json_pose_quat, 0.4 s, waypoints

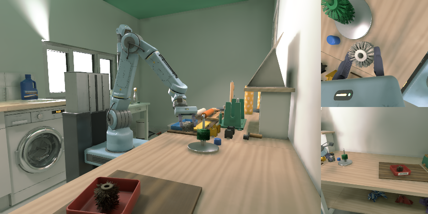R 441 -20 902, 32 -48 -82, -83 -56 0, 50. Camera 748 -856 1091, -45 89 -12, 89 45 0
{"arm": {"position": [0.441, -0.020, 0.902], "rotation": [0.143, 0.842, -0.447, 0.267], "gripper": 0.050}}

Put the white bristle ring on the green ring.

{"arm": {"position": [0.465, -0.032, 0.993], "rotation": [0.144, 0.840, -0.449, 0.268], "gripper": 0.041}}
